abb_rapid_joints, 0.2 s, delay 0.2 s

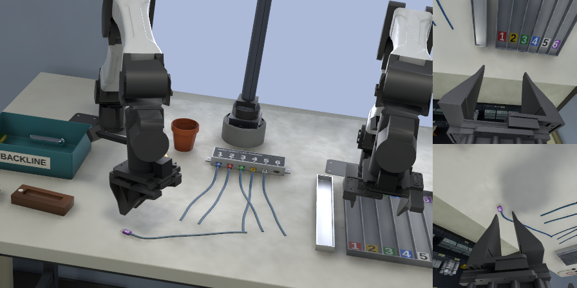R joints 25 38 69 69 85 -43, 446 -133 49, 3 11 -99, -93 37 2, 28. L joints 1 26 73 82 90 2, 399 293 120, -2 0 -100, -1 100 1, 75. Camera 1498 188 750, -88 -15 -46, -21 97 10
T_ROB_R: MoveAbsJ [25.3,38.0,69.3,68.5,84.9,-42.7], vmax, fine, tool0;
T_ROB_R: g_MoveTo 27.7;
T_ROB_L: MoveAbsJ [1.1,26.3,72.6,82.4,90.3,1.8], vmax, fine, tool0;
T_ROB_L: g_MoveTo 75.0;

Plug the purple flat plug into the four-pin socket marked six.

T_ROB_R: MoveAbsJ [24.5,38.9,68.1,68.5,84.7,-46.1], vmax, fine, tool0;
